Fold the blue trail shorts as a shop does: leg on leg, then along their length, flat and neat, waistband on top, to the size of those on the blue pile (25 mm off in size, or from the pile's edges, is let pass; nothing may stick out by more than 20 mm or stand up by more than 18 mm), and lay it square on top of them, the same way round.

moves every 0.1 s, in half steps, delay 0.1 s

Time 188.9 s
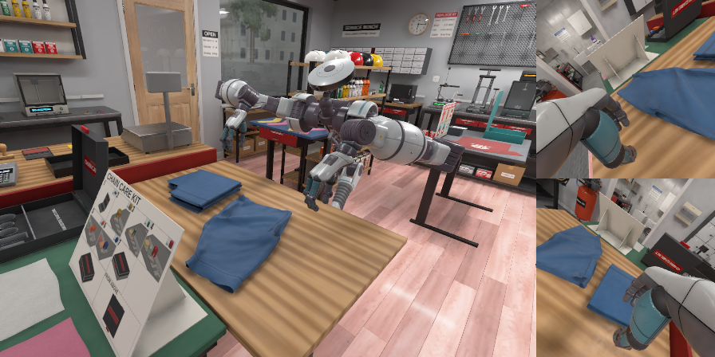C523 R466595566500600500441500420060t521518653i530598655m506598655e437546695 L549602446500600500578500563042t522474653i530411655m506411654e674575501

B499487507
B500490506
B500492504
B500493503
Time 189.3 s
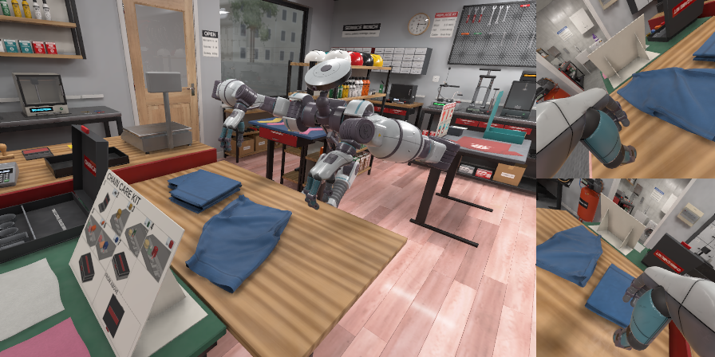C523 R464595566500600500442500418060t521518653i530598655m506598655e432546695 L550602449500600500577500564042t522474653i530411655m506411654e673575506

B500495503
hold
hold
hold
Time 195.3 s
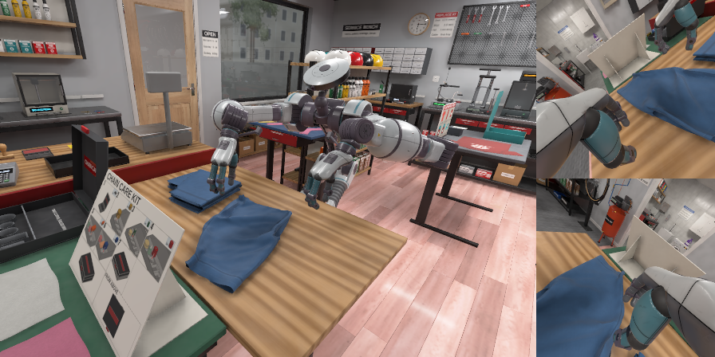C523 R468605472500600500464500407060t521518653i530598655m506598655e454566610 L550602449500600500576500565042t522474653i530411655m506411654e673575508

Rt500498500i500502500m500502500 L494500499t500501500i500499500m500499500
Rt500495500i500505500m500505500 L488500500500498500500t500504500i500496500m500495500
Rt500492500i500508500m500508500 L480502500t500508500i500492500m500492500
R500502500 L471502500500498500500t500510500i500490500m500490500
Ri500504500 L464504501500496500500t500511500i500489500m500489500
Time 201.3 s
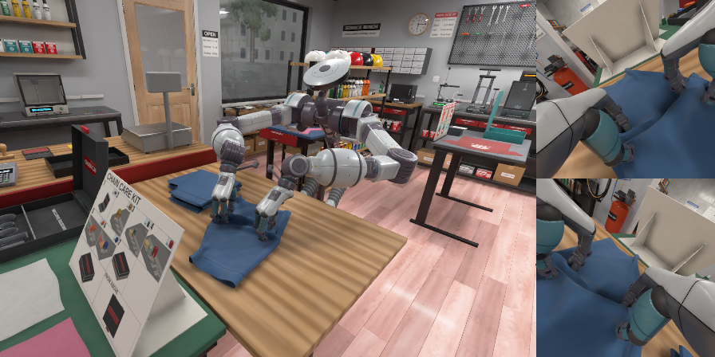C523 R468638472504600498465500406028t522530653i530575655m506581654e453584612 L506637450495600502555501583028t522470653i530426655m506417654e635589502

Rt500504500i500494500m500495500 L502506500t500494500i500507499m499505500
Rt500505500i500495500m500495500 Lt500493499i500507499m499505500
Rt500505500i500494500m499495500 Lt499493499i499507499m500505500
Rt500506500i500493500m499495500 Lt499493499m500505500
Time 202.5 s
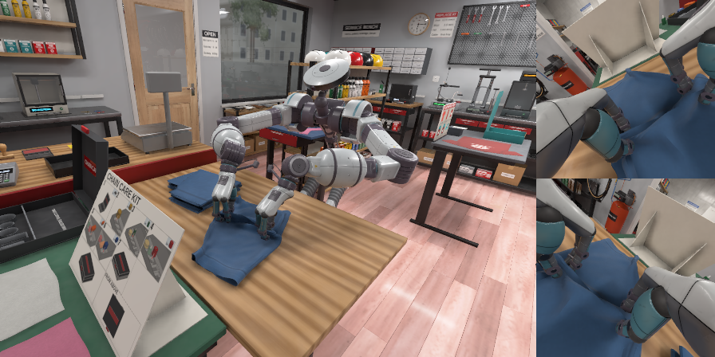C523 R469638472504600498465500406011t522533654i530562655m505567655e453584612 L506637450495600503555501583008t522461653i530435655m506429654e635589502

Rt502525493i499486494m501495496
Rm500494497
Rm500495498 Li499515494
Lt501480494
R496502501 L500504498m500503499
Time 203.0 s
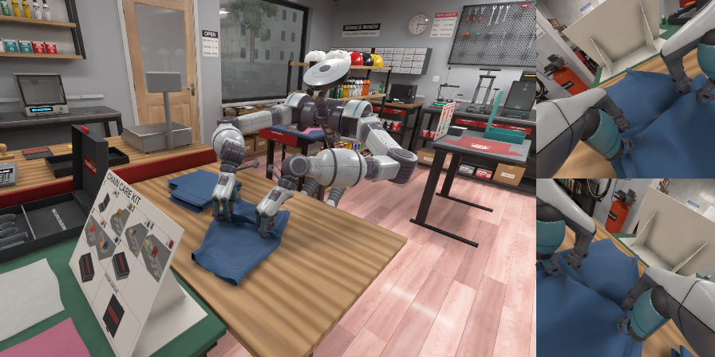C523 R469638472505600498465500406005t521538653i531561655m506566654e453584612 L506637450495600503555500583006t522460653i530435655m507433653e635589502

R496500501t502521494 L500500498
R496494501 L502494500
R496484501 L502486500
R498476500 L502476500m500504499
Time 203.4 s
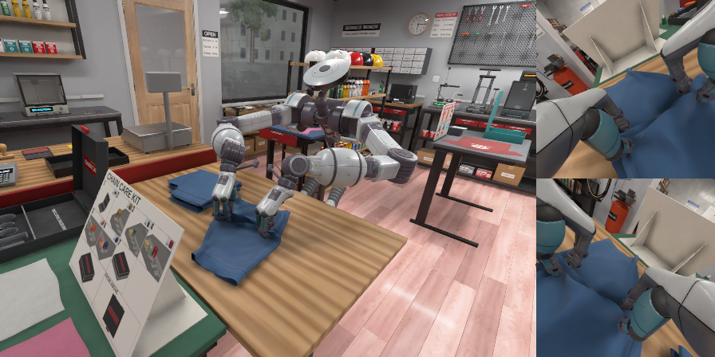C523 R469637472505600498465500406005t521538653i531562655m506566654e453584612 L506636450495600503555500584005t522459653i531435655m506432653e635589502

R498470500 L500470500t502480494
R498468500m500494498 L500470500
R498468500 L500470498i498516494
R498468500e498476500 L502468498
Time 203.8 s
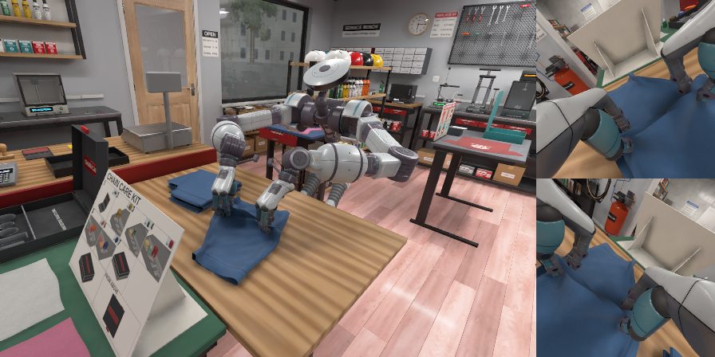C523 R469631472505600498465500406005t521538653i531562655m506566654e453582612 L506630450495600503555500584005t522459653i531434655m506433654e635587501

R498466500 L502468500t502480494
R498466502 L502470500i500517494m500504498
R498470502t502521494 L502470500t502479493
R496468501 L502468498m500505498e500480498
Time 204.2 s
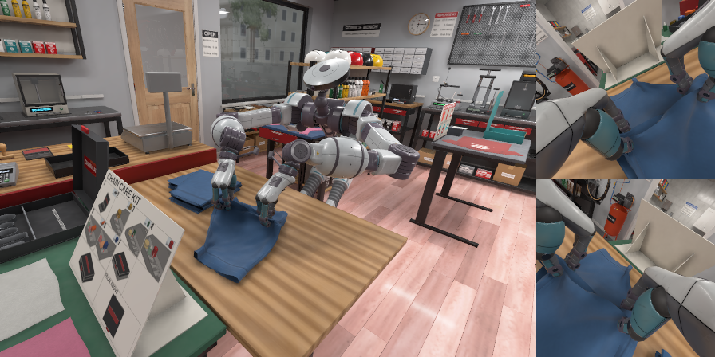C523 R469624472505600498465500406005t521538653i531562655m505565654e452578612 L507623450495600503555500583004t521459653i530435656m506433654e635584501

R498468500 L502468500t502478493
R498470500 L502470500
R498474502 L502474500i498516493m500505498
R498478500 L502480498
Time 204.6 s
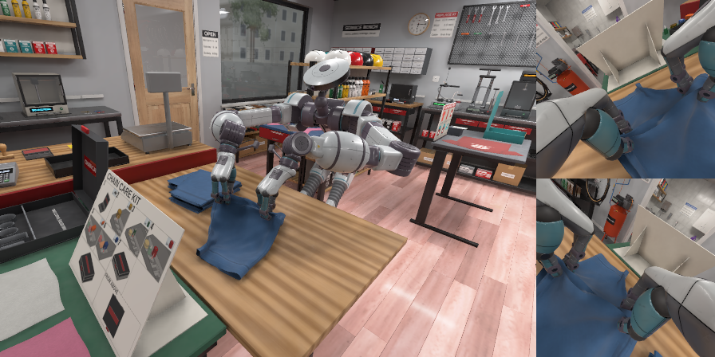C523 R468618472505600498465500407005t521538653i531562655m505565654e452575611 L507617450495600503555500583004t522459654i531436655m506434653e634581501

R498486500 L502486498
R498492500 L502492498
hold
L502500500
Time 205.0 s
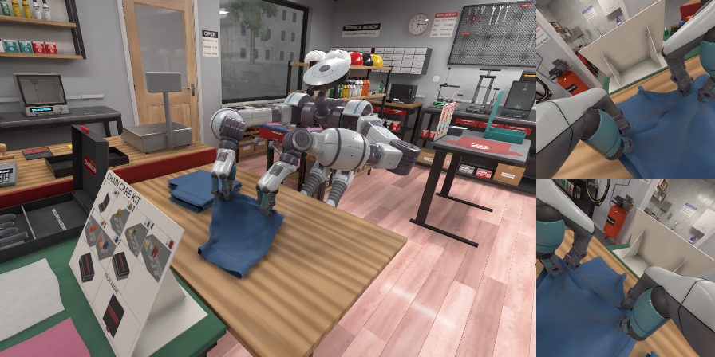C523 R468615472505600498465500406005t521539653i531562655m505565654e453573611 L506614450495600503555500583004t521459653i530435656m506434654e634580501

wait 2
R498496500 L502498500
R498494500 L502494498
R498490500 L502490498
R498488500 L502488498
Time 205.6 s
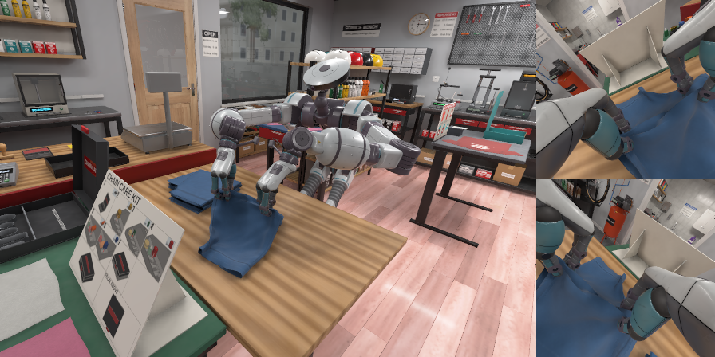C523 R468615472505600498465500406005t521539653i531562655m505565654e453573611 L506613450495600503555500583004t521459653i530435656m506434654e634579501

R496482499 L502484498
R496478499 L500480498498500500500
R496474499498500502500e500482500 L499476496
R498472498e500480500 L501472494498500500500
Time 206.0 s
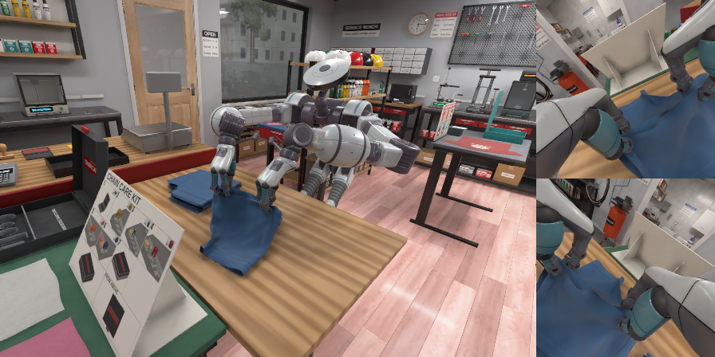C523 R468611472505600498465500407005t521539653i531562655m505565654e453571610 L506610450495600502555501583004t521459653i530435656m506434654e633578501

R497466496e504482497 L499466494
R495464497498500500500e503484495 L499464494498500500500
R493460495e502480500 L498460492496500501500
R493460495498500502500e504480497 L498458492
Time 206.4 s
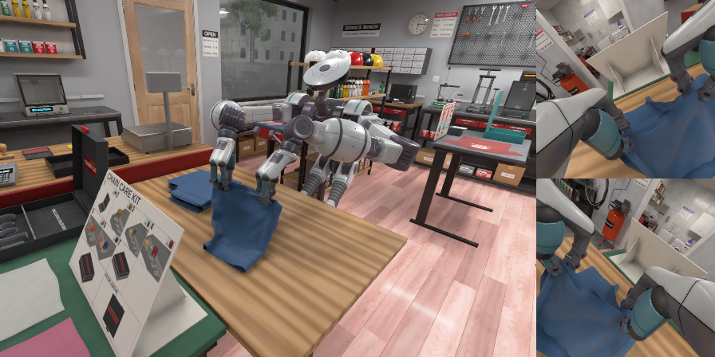C523 R468604471504600497465498407005t521539653i531562655m505566654e454568610 L506603448494600501555502583004t521459653i530435656m506434654e632575500

R493454493496500503500e505476497 L496452493498500500500e494474499
R493450493 L496450491496500503500e492472500
R493446493496498503500 L496446491
R493444493496498503500 L498446490496500501500
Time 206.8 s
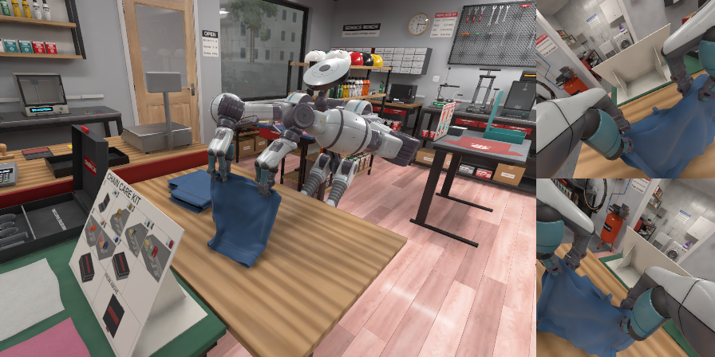C523 R466594469503600495465496407005t521539653i531562655m505566654e455563609 L505593447493600499555505583004t521459653i530435656m506434654e630570500

R490442492496500503500 L493442487495500503500
R486440491495500503500 L491440486495498503500
R483438489495500503500 L487438488495498503500
R482438491495500503500t502521494e509466496 L485438489495500503500e480466502
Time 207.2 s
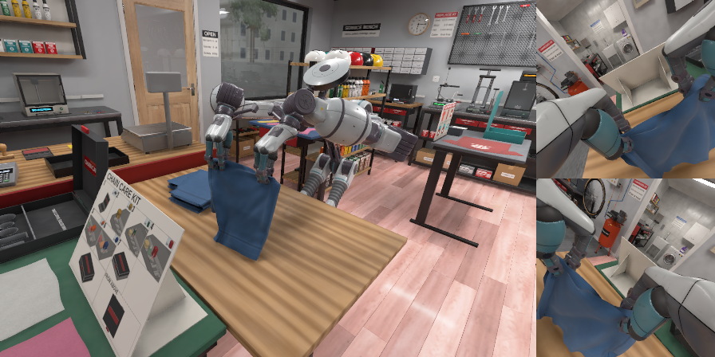C523 R464582467501600491465492407005t521539653i531562655m505566654e456558607 L503581444491600496555508583004t521458653i530435656m506434654e627566501

R480444494495500503500 L485444489493500504500
R481450496495500505500 L485452495492500502500
R478464501495500505500m501494497 L482462500494500501500
R475470505 L478472502496500503500
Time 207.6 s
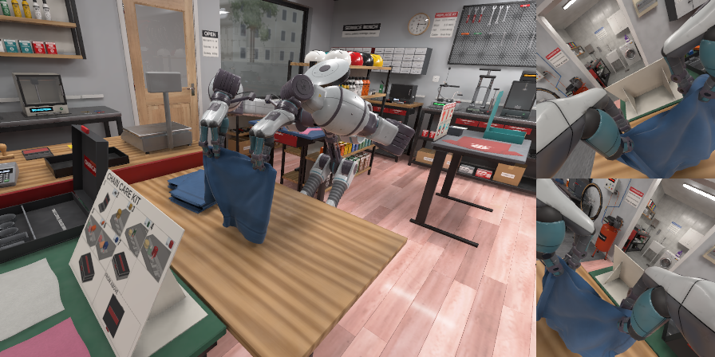C523 R461571465498599488465488407005t521539653i531562655m505566655e458552607 L499570443489599492555513583004t521458653i530435656m506434654e623560501

R466476513496500503500 L469476510496500503500
R459478517 L462478514
R448482523498500500500 L453480520496500501500
R442484524498500500500e481494528 L445484521e455482509
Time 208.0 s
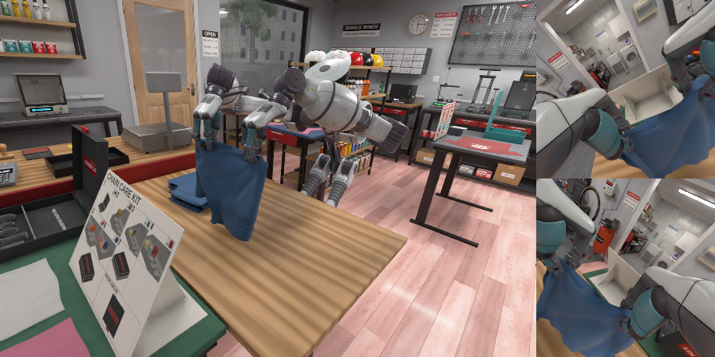C523 R454566467497599486466485407005t521539653i531562655m506566655e456551609 L492565445488599490554515583004t521458653i530435656m506434654e617558502

R438488525 L441488522
R438490525498500502500 L442490524496500501500
R440496527 L446494523
R444496524498502500500 L447496521
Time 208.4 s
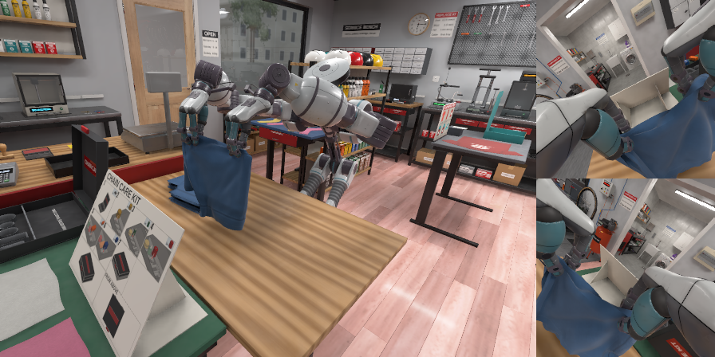C523 R441564472496599484466484407005t521539653i531562655m506566655e453550614 L479563450487599489555516582004t521458653i530435656m506434654e607555504

R446496523498502500500 L449498521
R448498525 L450498523498502500500e462490514
R449500529500502502500e483496528 L452498524
R449500531 L452498526
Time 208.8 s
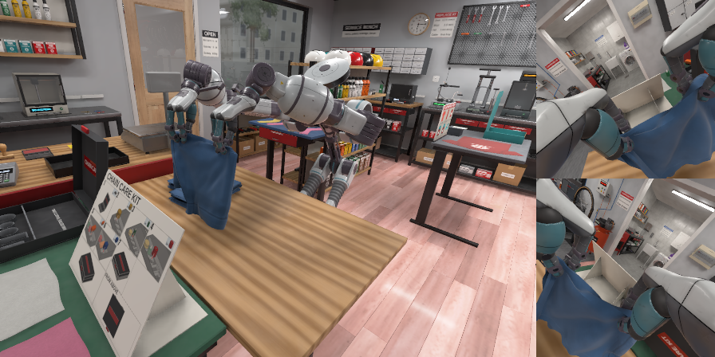C523 R430564477496599484465483408005t521539653i531562655m506566655e449552618 L468562455487598488555517582004t521458653i530435656m506434654e597554507

R450498533500502500500 L453500528500502500500
R450498533500502500500 L452498526
R452502532 L452502526498502500500e465492517
R452502534500502500500 L453502528498502500500
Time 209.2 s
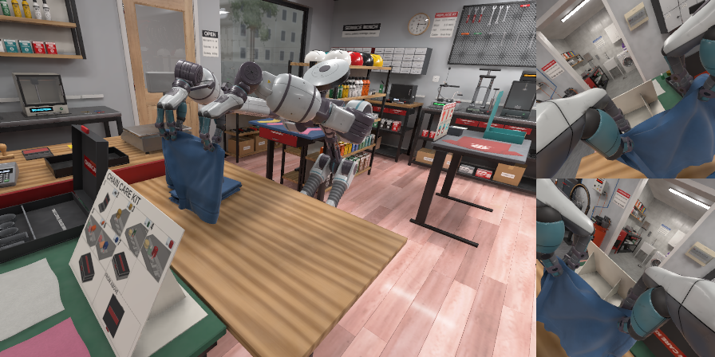C523 R420564484496599484463483408005t521539653i531562655m506566655e446552623 L458563461487599489556517581004t521458653i530435656m506434654e587553510

R452500536 L453500530
R452502536500502502500 L453502530500502500500
R452502534500502502500 L453502530
R454502534500502500500 L455502530500502500500
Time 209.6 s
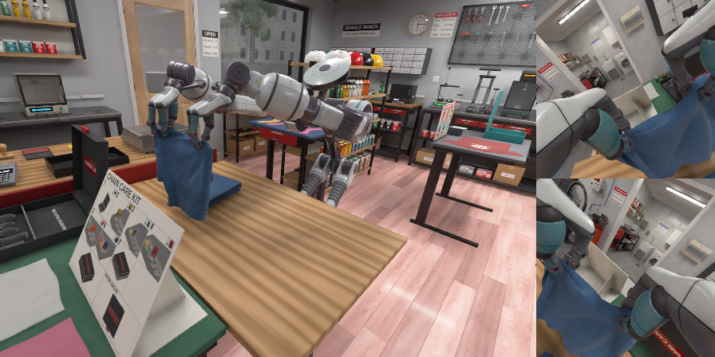C523 R410564491495599484462483409005t521539653i531562655m506566655e443553629 L447563467487598489557517580004t521458653i530435656m506434654e579551515

R454502536500502500500 L455500530498502500500
R454502536e487498527 L455500530498502500500e462492524
R456502534500502500500 L459502527e464492524
R459500531 L460502525500502500500e468496525
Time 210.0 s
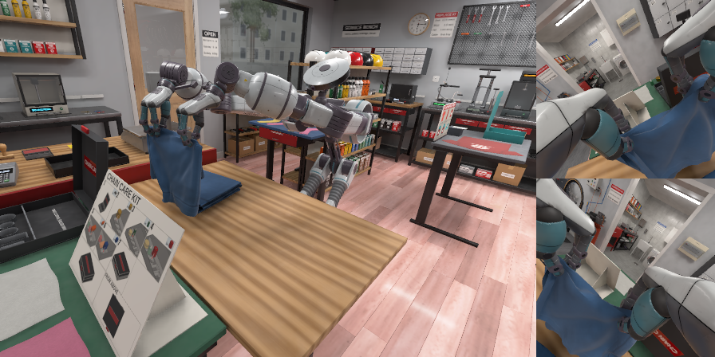C523 R401565498495599484461483410005t521539653i531562655m506566655e440554634 L438564473487598489559517579004t522458653i530435656m506434654e570551520

R462504526 L464502524e468496523
R464506524 L468504521e476498521
R468512521 L471512518
R471508518 L473512516
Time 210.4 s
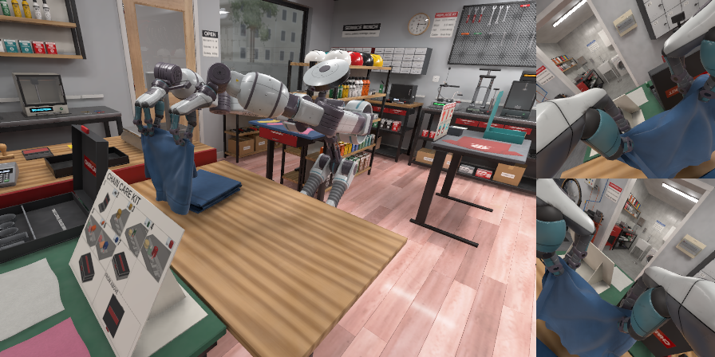C523 R393566503495599483460483410005t521539653i531562655m506566655e438555638 L430565478487599489559517579004t522458653i530435656m506434654e562550525

R475518519 L478516515
R477516517 L480514512
R480514514 L482514512
R482512512 L486514511
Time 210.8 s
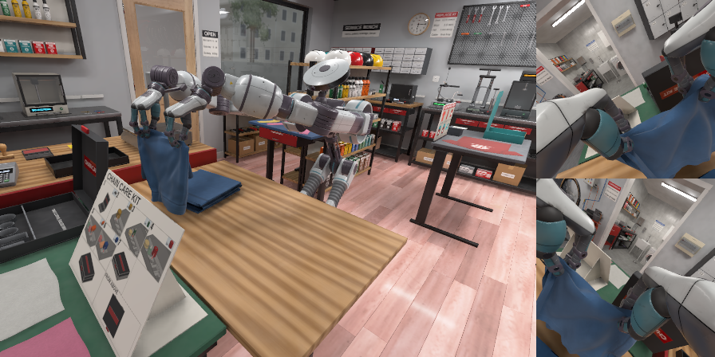C523 R388569506495599483460483410005t521539653i531562655m506566655e437557640 L425568482487599489559517579004t522458653i530435656m506434654e558551528

R486510509 L489510508
R489508508 L493508506
R493504507 L495506503
R495502505 L496504503
